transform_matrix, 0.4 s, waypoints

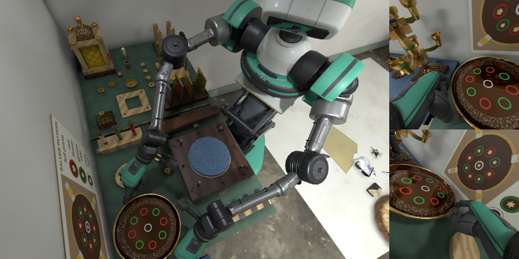R 743 -48 49, 18 8 -98, 98 9 19, 0, tips 33 78 95, 28 109 122, 5 40 64, -10 37 58, -22 37 54. L 757 177 62, 12 -34 -93, -93 -36 1, 55, tips 9 0 124, 11 -96 125, 7 -44 68, -10 -40 60, -21 -40 54. Base. Camera 755 188 805, -40 -31 -86, -71 70 8
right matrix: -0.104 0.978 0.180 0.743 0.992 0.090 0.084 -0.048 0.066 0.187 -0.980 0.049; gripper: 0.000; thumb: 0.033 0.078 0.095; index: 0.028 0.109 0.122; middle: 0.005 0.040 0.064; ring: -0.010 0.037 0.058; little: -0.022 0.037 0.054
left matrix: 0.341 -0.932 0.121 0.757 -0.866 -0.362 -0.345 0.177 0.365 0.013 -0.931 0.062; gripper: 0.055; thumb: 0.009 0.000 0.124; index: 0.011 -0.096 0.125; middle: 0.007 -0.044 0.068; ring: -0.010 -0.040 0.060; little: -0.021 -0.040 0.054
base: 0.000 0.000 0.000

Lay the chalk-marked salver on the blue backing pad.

right matrix: -0.137 0.973 0.184 0.739 0.988 0.122 0.093 -0.039 0.068 0.195 -0.978 0.053; index: 0.039 0.108 0.121; middle: 0.005 0.040 0.063; little: -0.022 0.038 0.055
left matrix: 0.322 -0.939 0.119 0.756 -0.871 -0.343 -0.351 0.169 0.371 0.009 -0.929 0.068; gripper: 0.040; thumb: 0.015 -0.003 0.125; index: 0.015 -0.089 0.127; middle: 0.007 -0.045 0.065; ring: -0.011 -0.042 0.058; little: -0.021 -0.041 0.052
